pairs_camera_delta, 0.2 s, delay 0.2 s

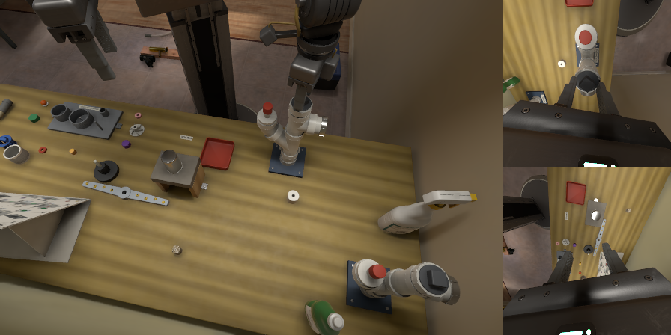R -237 -179 427, 1 45 89, 20 88 -44, 55. L 110 -152 560, 0 46 89, 44 -80 41, 37. Base. Camera 723, -1 -45 -89

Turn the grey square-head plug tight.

R: position x=+0 y=+0 z=+0 | L: position x=+0 y=+0 z=+0 rotation rx=+0.0 ry=-25.0 rz=-48.3 | base forward=+0 left=+0 turn_left=+0.0
